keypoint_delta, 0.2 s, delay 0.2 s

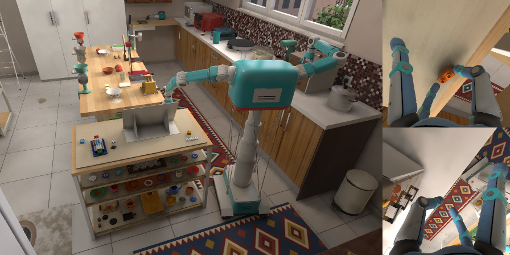R 1003 751 2085, 0 100 1, -98 0 -18, 18, tips 0 -15 123, 95 0 110, 0 16 123, -96 0 108. L -160 1170 1971, 0 100 -1, -100 0 -8, 42, tips 0 28 123, 91 0 113, 0 -28 123, -94 0 110. Base. Camera 1202, 2 56 83, 100 -4 0

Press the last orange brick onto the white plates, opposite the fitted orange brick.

R500500500504500501495500499t500499499i502500498m500499499r500500500 L500500500518500501482500498t500493498i505500495m500510497r499500499 B500500500
